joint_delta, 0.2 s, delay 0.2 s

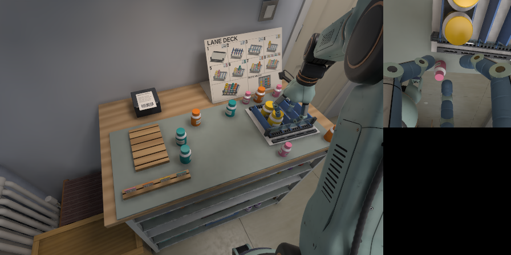R joints 38 22 95 6 57 74, 395 -308 1017, 0 0 -100, -43 -90 0, 41, tips 0 -29 147, 25 14 146, -25 14 146. Torso joints 272. Base. Head -19 50. Camera 46 185 1518, 61 -21 -76, -32 -95 0

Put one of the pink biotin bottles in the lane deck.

R520464585508451146501t500501500i500500500m500500500 B500500500
